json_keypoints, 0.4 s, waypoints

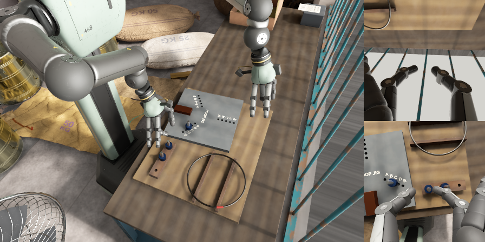R 460 -77 152, 47 1 -88, 14 -99 6, 33, tips 0 -26 145, 23 103 129, 0 24 147, -23 103 129. L 748 151 263, 41 -5 -91, -6 100 -8, 26, tips 0 23 145, 23 -103 129, 0 -21 146, -23 -103 129. Base. Camera 877 -510 929, -39 49 -78, 82 57 -6
{"right": {"points": [404.3, -78.3, 258.2, 456.6, -50.3, 150.6, 464.2, -102.8, 153.7], "thumb": [0.0, -26.5, 144.8], "index": [23.0, 102.9, 128.9], "middle": [0.0, 24.3, 146.6], "ring": [-23.0, 102.9, 128.9]}, "left": {"points": [698.8, 157.1, 372.7, 746.8, 174.0, 261.6, 749.4, 128.0, 265.3], "thumb": [0.0, 23.0, 144.9], "index": [23.0, -102.6, 129.0], "middle": [0.0, -20.9, 146.3], "ring": [-23.0, -102.6, 129.0]}, "base": [0.0, 0.0, 0.000]}

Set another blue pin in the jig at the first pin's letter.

{"right": {"points": [404.7, -91.1, 212.1, 457.3, -66.1, 103.8, 462.0, -119.7, 107.1], "thumb": [0.0, -27.4, 144.5], "index": [23.0, 102.1, 129.6], "middle": [0.0, 23.7, 146.3], "ring": [-23.0, 102.1, 129.6]}, "left": {"points": [699.2, 157.1, 371.9, 747.2, 174.2, 260.8, 749.8, 128.0, 264.5], "thumb": [0.0, 23.0, 144.5], "index": [23.0, -102.6, 129.4], "middle": [0.0, -21.2, 146.4], "ring": [-23.0, -102.6, 129.4]}, "base": [-0.5, 0.0, 0.000]}
